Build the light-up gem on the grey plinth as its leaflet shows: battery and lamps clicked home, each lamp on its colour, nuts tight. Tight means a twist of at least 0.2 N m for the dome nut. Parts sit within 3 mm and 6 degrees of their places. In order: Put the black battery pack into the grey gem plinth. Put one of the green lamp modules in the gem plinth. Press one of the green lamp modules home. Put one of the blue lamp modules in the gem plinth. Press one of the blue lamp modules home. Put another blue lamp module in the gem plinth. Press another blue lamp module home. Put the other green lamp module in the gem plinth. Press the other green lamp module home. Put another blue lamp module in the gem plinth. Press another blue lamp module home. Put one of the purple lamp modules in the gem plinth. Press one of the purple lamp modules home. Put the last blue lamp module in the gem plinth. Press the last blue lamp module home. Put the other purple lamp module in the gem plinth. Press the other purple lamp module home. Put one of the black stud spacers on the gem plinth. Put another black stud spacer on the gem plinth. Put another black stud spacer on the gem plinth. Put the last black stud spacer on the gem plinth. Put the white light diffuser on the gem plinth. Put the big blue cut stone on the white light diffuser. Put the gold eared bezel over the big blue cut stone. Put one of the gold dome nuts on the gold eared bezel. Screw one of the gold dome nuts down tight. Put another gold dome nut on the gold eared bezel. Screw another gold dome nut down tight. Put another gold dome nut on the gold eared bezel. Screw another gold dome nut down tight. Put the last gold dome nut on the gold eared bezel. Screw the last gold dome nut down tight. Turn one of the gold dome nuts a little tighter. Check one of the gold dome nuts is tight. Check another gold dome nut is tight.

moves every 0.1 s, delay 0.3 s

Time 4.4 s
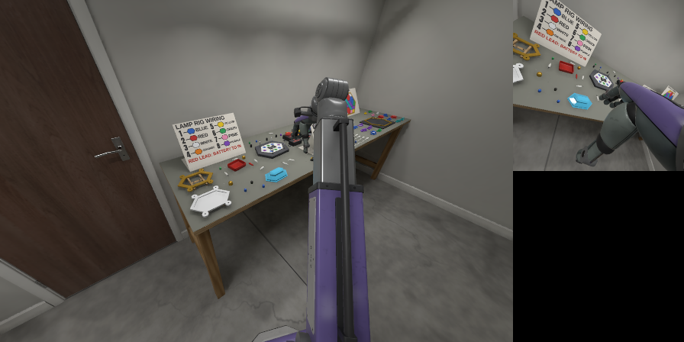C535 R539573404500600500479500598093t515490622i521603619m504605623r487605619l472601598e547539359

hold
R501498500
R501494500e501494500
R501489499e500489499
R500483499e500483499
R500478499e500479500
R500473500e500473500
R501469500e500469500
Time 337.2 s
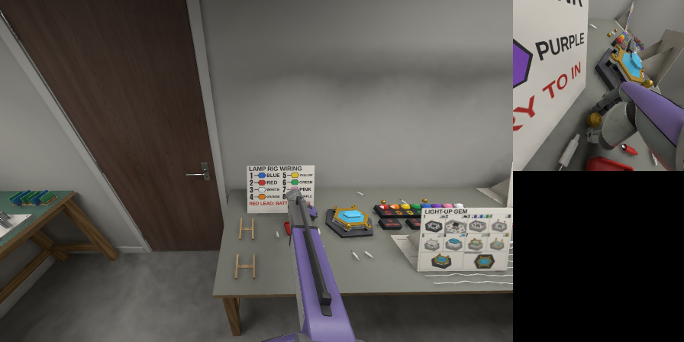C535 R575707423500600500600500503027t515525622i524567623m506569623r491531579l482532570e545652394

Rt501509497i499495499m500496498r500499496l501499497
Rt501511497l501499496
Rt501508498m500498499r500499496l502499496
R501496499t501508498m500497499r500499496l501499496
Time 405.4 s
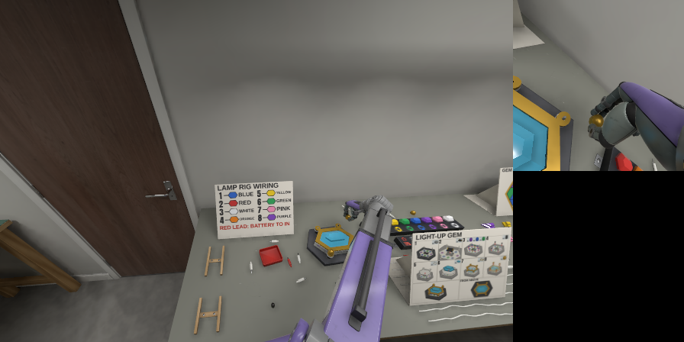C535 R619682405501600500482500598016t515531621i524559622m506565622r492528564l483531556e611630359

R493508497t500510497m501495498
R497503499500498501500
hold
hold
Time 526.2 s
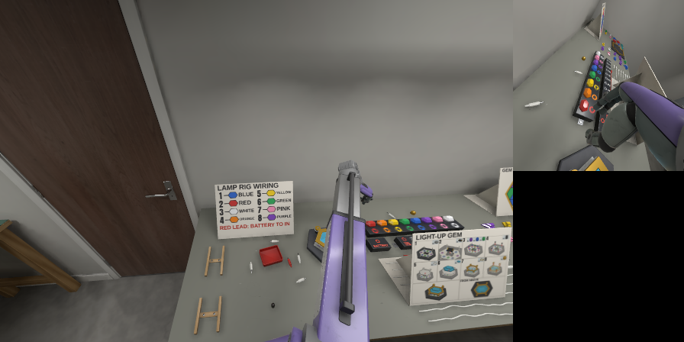C535 R631660414500600499599500484038t515521622i524574623m506574623r491532578l482532570e592612392

B491485507
B489481508
B487478510
B486474511
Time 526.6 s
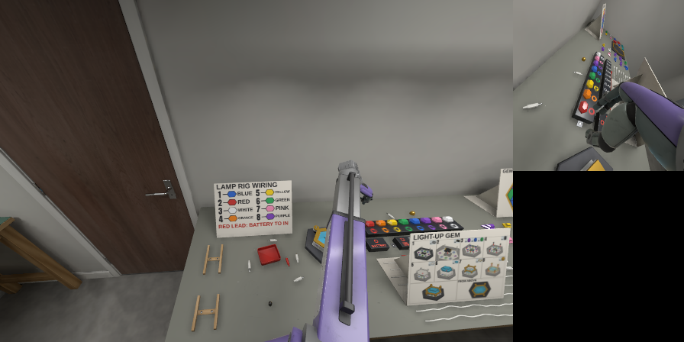C535 R631660414500600499599500484038t515521622i524574623m506574623r491532578l482532570e592612392

B484471513
B482468514
B480464515
B478462516
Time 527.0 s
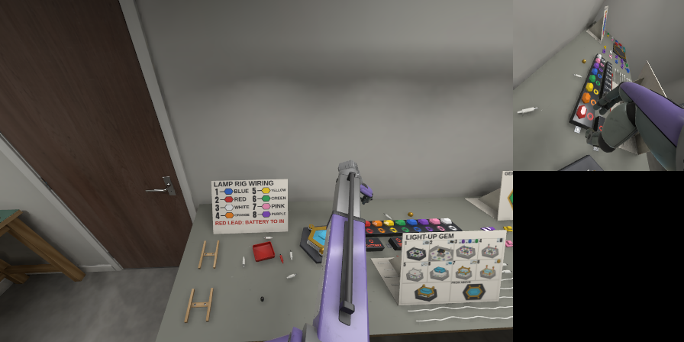C535 R631660414500600499599500484038t515521622i524574623m506574623r491532578l482532570e593612392

B476458518
B475457519
B474453521
B473451522
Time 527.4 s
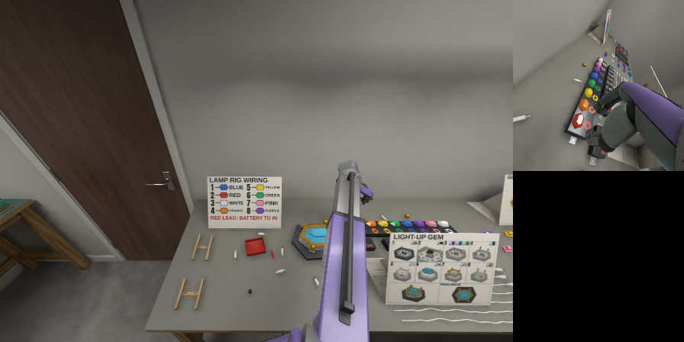C535 R630660414500600499599500484038t515521622i524574623m506574623r491532578l482532570e591612392

R501500499 B472449522
B470447523
B469445523
B468443524
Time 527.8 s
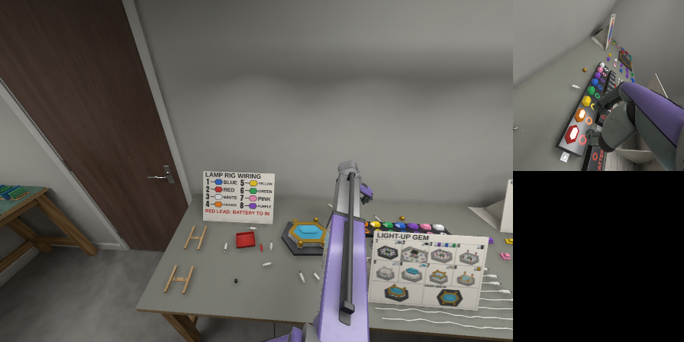C535 R631660414500600499599500484038t515521622i524574623m506574623r491532578l482532570e591612392

B467441526
B466439526
B466438526
B466439527
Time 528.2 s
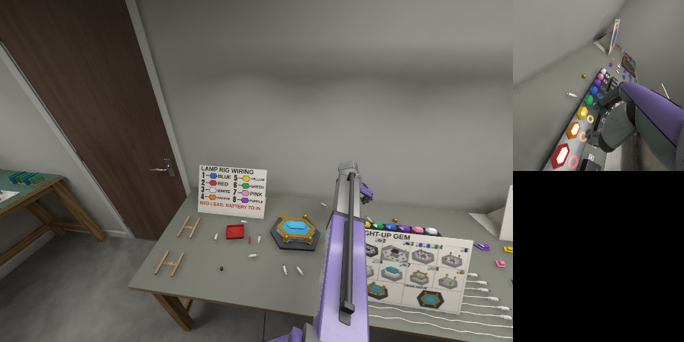C535 R631660414500600499599500484038t515521622i524574623m506574623r491532578l482532570e591612392

B465437528
B465436528
B465436527
B464435528
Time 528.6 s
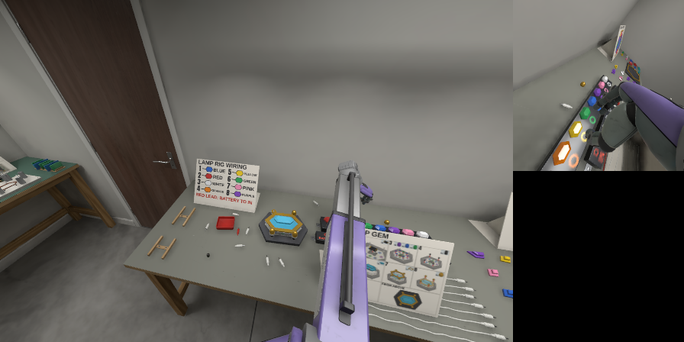C535 R631660413500600499599500484038t515521622i524574623m506574623r491532578l482532570e591612392

B464436527
B464436528
B465436528
B465437527
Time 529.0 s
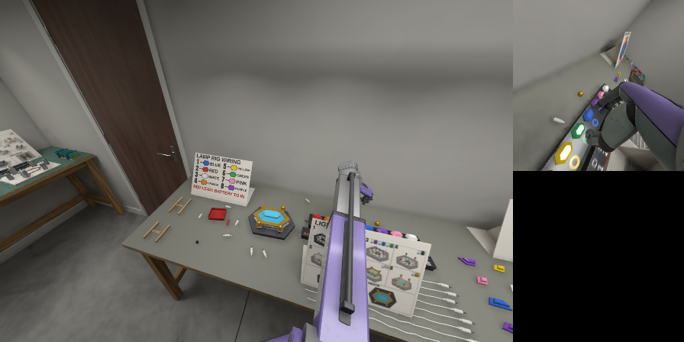C535 R631660414500600499599500484038t515521622i524574623m506574623r491532578l482532570e590612392

B466438526
B467440526
B467440526
B467442525
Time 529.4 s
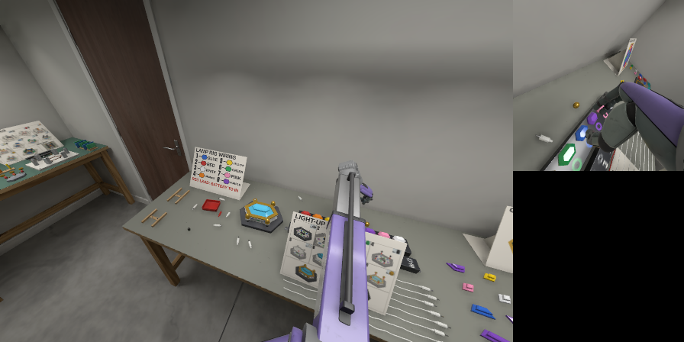C535 R630660414500600499599500484038t515521622i524574623m506574623r491532578l482532570e590612392

B468443525
B470446524
B471448522
B472450521
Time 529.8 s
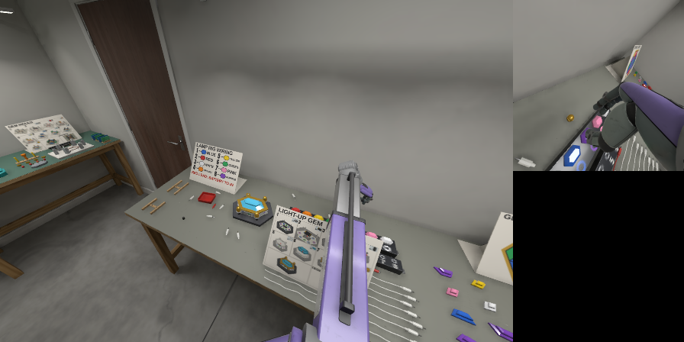C535 R631660414500600499599500484038t515521622i524574623m506574623r491532578l482532570e590612392

B473452521
B474454520
B476457519
B477459518
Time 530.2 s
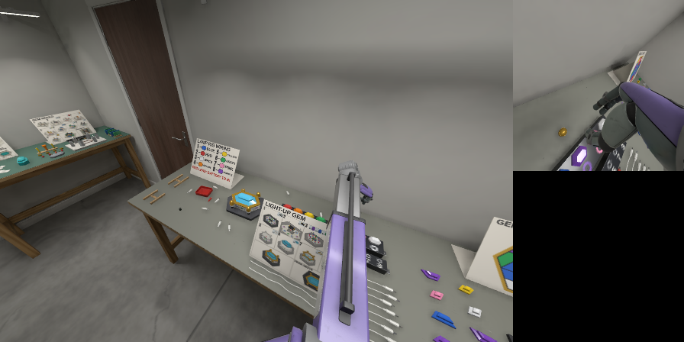C535 R631660414500600499599500484038t515521622i524574623m506574623r491532578l482532570e591612392

B479462516
B480465515
B482469514
B484472512
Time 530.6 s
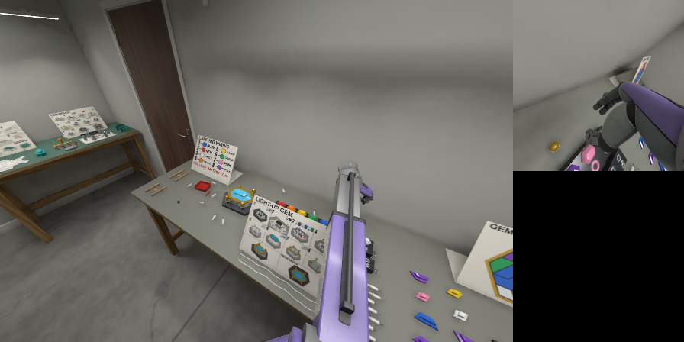C535 R631660413500600499599500484038t515521622i524574623m506574623r491532578l482532570e591612392

B486476510
B488479509
B490482508
B492485507
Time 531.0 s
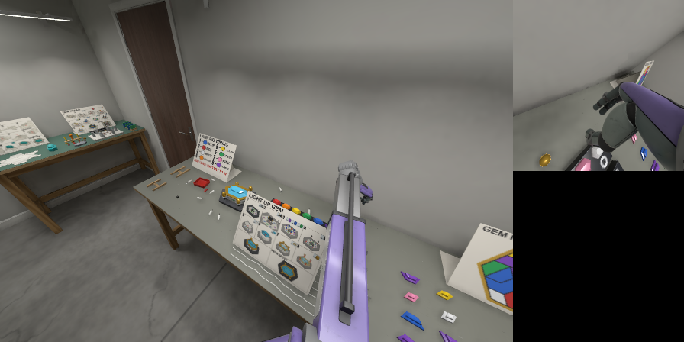C535 R630660414500600500599500484038t515521622i524574623m506574623r491532578l482532570e591612392

B493489505
B495493503
hold
hold
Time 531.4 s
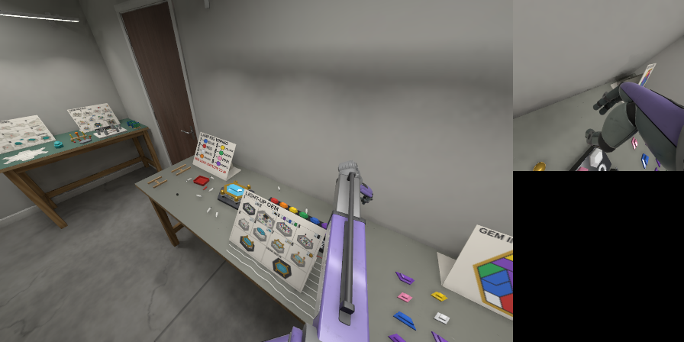C535 R630660414500600499599500484038t515521622i524574623m506574623r491532578l482532570e592612392

hold
hold
hold
R499501500500497500500
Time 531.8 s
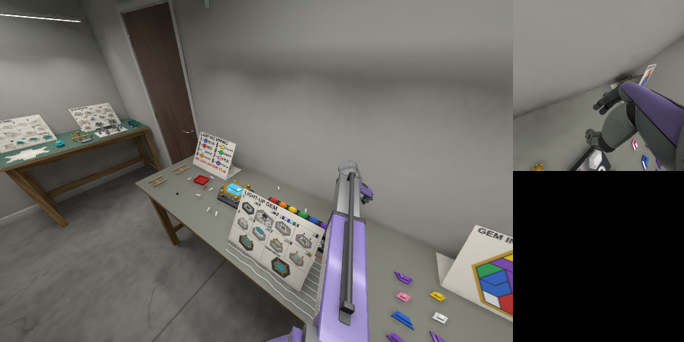C535 R631660414500600499599500484038t515521622i524574623m506574623r491532578l482532570e592612391

R497503500500493500500
R494507500500488500500
R492510501500483500500
R491512501500480500500
R491512501501479500500
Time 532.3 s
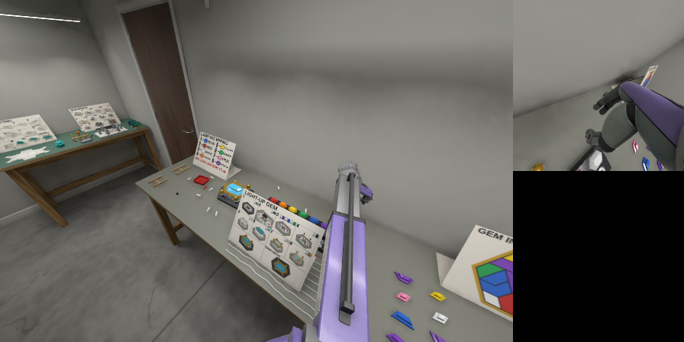C535 R630661414500600499599500488038t515521622i524574623m506574623r491532578l482532570e592613391

R491513501501479500500
R490513502501479500500
R490513502500478500500
R491512501500478500500
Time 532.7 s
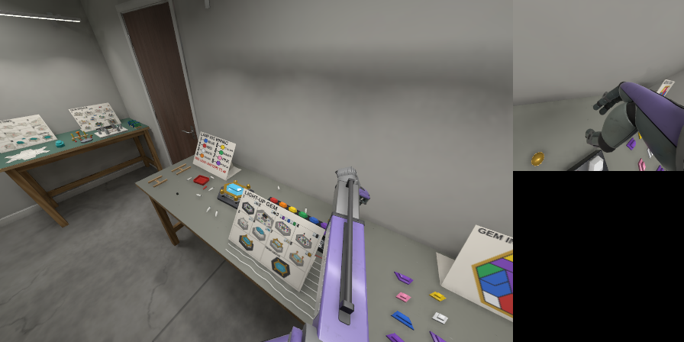C535 R627666414500600499599500513038t515521622i524574623m506574623r491532578l482532570e590617385

R491513501501478500500
R491513501501479500500
R491513502501479500500
R491513502500479500500
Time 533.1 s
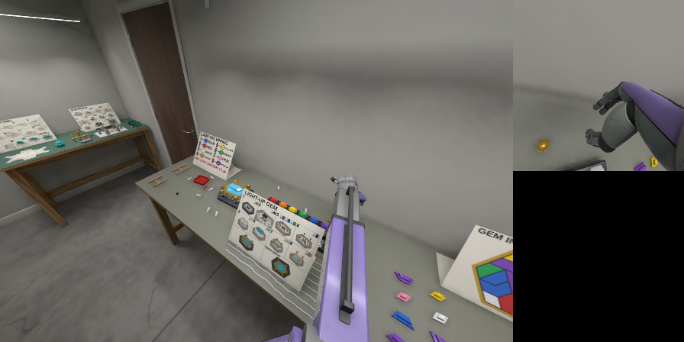C535 R623671415501600499591500541038t515521622i524574623m506574623r491532578l482532570e589621378

R490513502500479501500
R490512501500479501500
R491512501501478501500
R491513502501478500500
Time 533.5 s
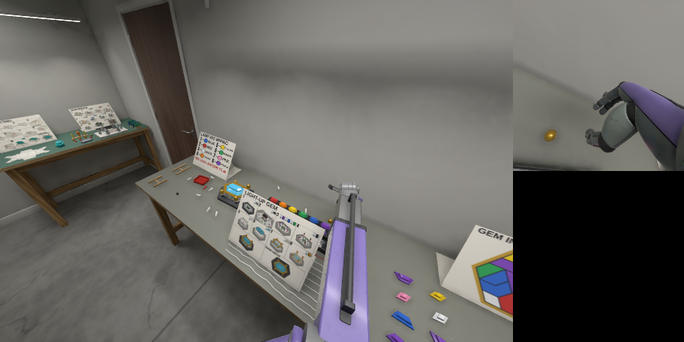C535 R620676416501600500576499565038t515521622i524574623m506574623r491532578l482532570e590626373

R491513502500479500500
R491513502500479500500
R491513501500479501500
R491514502501478501500
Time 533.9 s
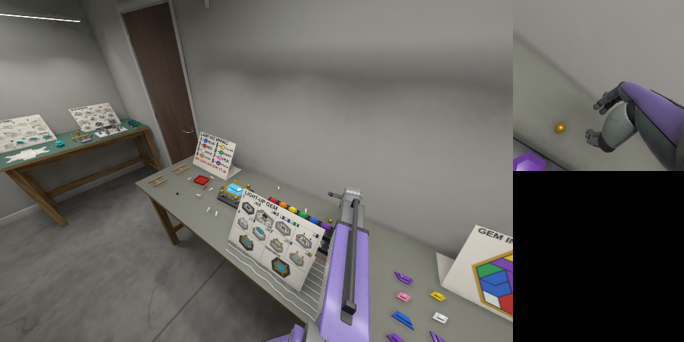C535 R616681417500600500555500584038t515521622i524574623m506574623r491532578l482532570e592630370

R491514502500478501500
R491514502500478500500
R491516501500479500500
R491518502501481500500
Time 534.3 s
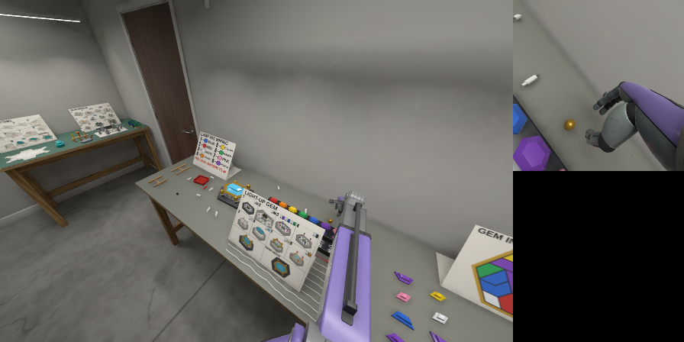C535 R613687418500600500529500596038t515521622i524574623m506574623r491532578l482532570e596635369

R493518501500485501500
R495516501500490501500
R498510500
hold
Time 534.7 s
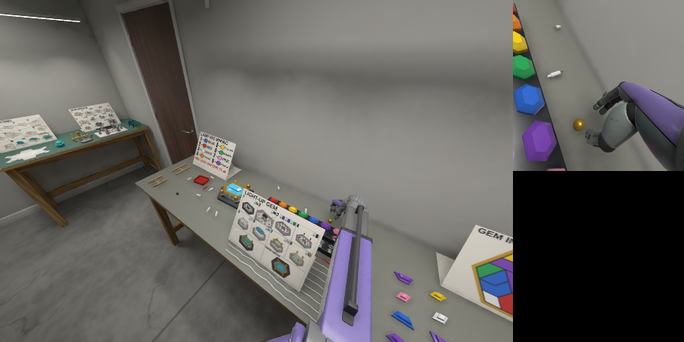C535 R609693419501600500501500600038t515521622i524574623m506574623r491532578l482532570e599640370

R500500499500500500500
hold
hold
hold
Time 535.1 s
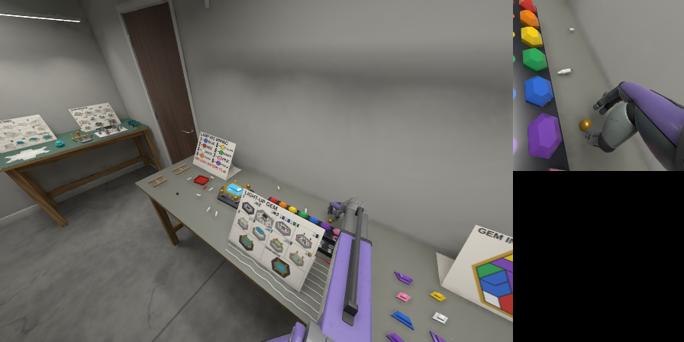C535 R608698419500600500492500600038t515521622i524574623m506574623r491532578l482532570e601644371

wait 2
R500505499
R500511499
R500517499
R500520500
R500517500
R500513499
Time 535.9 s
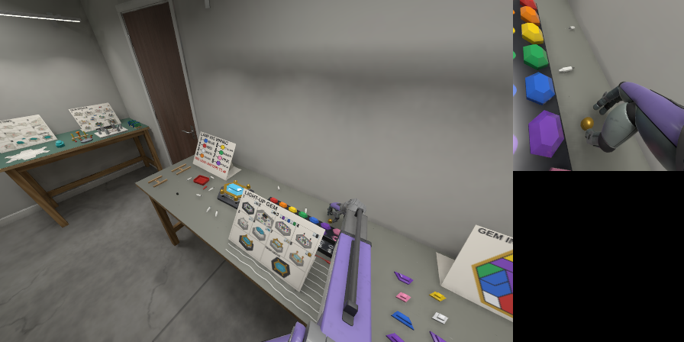C535 R608701419500600500492500600038t515521622i524574623m506574623r491532578l482532570e601645371

R500506499
hold
hold
hold
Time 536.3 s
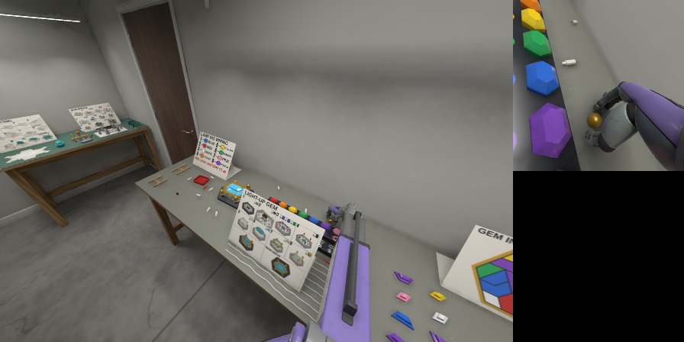C535 R608707419500600500492500600038t515521622i524574623m506574623r491532578l482532570e601651371

Rt500503500i500493500m501496500
Rt500507500i500491500m501493500
Rt500510500i500491500m500490500
Rt500510500i500492499m500495500
Rt500504500m500494500
Rt500500499i500497499m500499499
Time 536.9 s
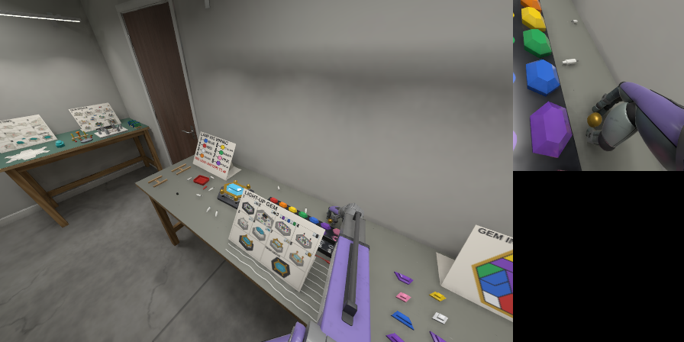C535 R608707419500600500492500600028t515525622i524567623m507569623r491532578l482532570e601652371

Rt501505497i499495499m500497498r500499498l501500499
Rt502511496i499494499m499496498r500499496l501499496
R500497500t502513496m500495498l502499496
R499491500t501511497i499494499r500499496l502499496
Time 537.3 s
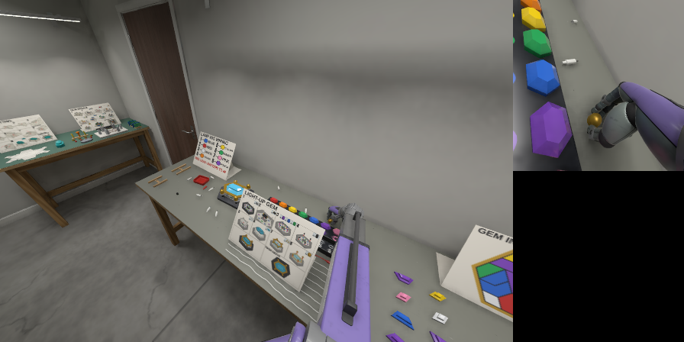C535 R608707419500600500492500600021t515528622i524563623m506564623r491532578l482532570e601652371

R499480501500498500500t501511497i499493498r500499496l502500496
R498466502500496500500r500499496l501499496
R497454505500493500500r500499496l501499496
R495447507500490500500r500499496l500500497
